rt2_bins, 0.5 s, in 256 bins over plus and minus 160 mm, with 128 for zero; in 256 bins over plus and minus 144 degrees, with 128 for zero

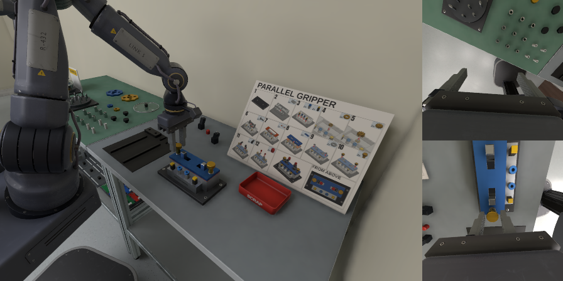R 350 -368 100, 0 0 -100, -96 29 0, 33. L 434 297 230, 0 0 -100, 0 -100 0, 110. Base. Camera -172 -666 494, 80 28 -53, 35 -94 4

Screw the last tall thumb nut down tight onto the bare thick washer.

0 128 128 128 128 128 184 179 128 128 128 128 128 128 0 128 128 128
